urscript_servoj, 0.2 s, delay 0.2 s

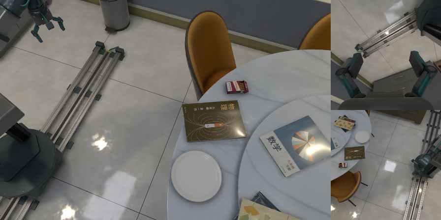R joints -84 115 66 66 -1 -114 -84, 110 534 946, 1 1 -100, -22 -98 -1, 96. Torso joints 435. Base. Camera 975 196 1748, -27 38 -89, 80 60 1
servoj([-1.4630, 2.0055, 0.066, 0.066, -0.0105, -1.9977, -1.4639])
rq_move(0)
set_torso([0.435])
set_base([0.000, 0.000, 0.0000])

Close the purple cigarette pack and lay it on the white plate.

servoj([-1.3441, 2.0082, 0.071, 0.071, -0.0289, -1.8477, -1.6515])
set_base([0.000, 0.000, -0.0003])
